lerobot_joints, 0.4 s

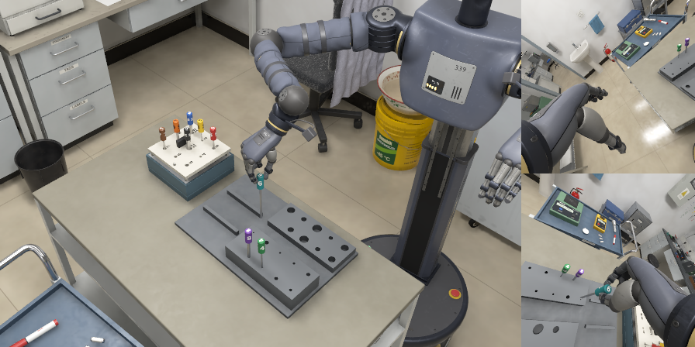R joints 76 53 -75 107 48 -86 75, 583 -271 1141, 0 0 -100, 92 -39 0, 7, tips 15 31 124, 16 60 125, 7 45 63, -10 42 56, -22 42 51. L joints 109 68 -75 122 88 -87 44, 458 255 1341, 0 0 -100, -98 19 0, 96, tips 15 12 123, 21 -106 124, 4 -106 125, -13 -107 122, -28 -104 102. Torso joints 852. Base. Camera 1413 362 2143, -58 -44 -69, -60 80 0
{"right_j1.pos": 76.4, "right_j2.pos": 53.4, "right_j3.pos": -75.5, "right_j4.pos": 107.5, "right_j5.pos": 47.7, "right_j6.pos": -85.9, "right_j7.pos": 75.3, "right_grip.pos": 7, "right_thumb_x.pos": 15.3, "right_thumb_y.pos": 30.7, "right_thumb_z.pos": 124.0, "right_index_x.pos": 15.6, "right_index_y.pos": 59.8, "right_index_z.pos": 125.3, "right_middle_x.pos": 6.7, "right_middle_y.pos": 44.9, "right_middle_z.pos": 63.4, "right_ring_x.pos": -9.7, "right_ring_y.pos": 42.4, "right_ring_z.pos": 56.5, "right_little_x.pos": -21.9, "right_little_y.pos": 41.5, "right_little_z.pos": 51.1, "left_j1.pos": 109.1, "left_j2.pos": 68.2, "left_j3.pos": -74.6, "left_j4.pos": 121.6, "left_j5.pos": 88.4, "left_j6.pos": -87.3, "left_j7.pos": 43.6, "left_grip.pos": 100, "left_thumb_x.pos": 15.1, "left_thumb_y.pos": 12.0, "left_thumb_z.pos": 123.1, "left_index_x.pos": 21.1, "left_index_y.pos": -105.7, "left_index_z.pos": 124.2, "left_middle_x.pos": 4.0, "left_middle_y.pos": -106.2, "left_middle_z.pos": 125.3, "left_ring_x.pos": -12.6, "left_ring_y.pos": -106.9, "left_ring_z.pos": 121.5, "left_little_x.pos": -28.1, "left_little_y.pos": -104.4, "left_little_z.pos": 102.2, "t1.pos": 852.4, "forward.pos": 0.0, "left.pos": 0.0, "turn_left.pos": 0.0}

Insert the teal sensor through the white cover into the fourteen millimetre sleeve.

{"right_j1.pos": 74.1, "right_j2.pos": 64.8, "right_j3.pos": -72.2, "right_j4.pos": 107.3, "right_j5.pos": 49.0, "right_j6.pos": -85.7, "right_j7.pos": 75.6, "right_grip.pos": 0, "right_thumb_x.pos": 16.3, "right_thumb_y.pos": 39.4, "right_thumb_z.pos": 121.8, "right_index_x.pos": 16.8, "right_index_y.pos": 51.5, "right_index_z.pos": 122.6, "right_middle_x.pos": 6.6, "right_middle_y.pos": 44.8, "right_middle_z.pos": 63.3, "right_ring_x.pos": -10.7, "right_ring_y.pos": 43.3, "right_ring_z.pos": 55.5, "right_little_x.pos": -21.6, "right_little_y.pos": 41.5, "right_little_z.pos": 50.9, "left_j1.pos": 109.2, "left_j2.pos": 68.2, "left_j3.pos": -74.6, "left_j4.pos": 121.6, "left_j5.pos": 88.3, "left_j6.pos": -87.4, "left_j7.pos": 43.6, "left_grip.pos": 100, "left_thumb_x.pos": 15.0, "left_thumb_y.pos": 12.0, "left_thumb_z.pos": 123.1, "left_index_x.pos": 21.1, "left_index_y.pos": -105.6, "left_index_z.pos": 124.2, "left_middle_x.pos": 4.0, "left_middle_y.pos": -106.2, "left_middle_z.pos": 125.3, "left_ring_x.pos": -12.6, "left_ring_y.pos": -106.9, "left_ring_z.pos": 121.5, "left_little_x.pos": -28.2, "left_little_y.pos": -104.4, "left_little_z.pos": 102.2, "t1.pos": 852.5, "forward.pos": 0.0, "left.pos": 0.0, "turn_left.pos": 0.0}
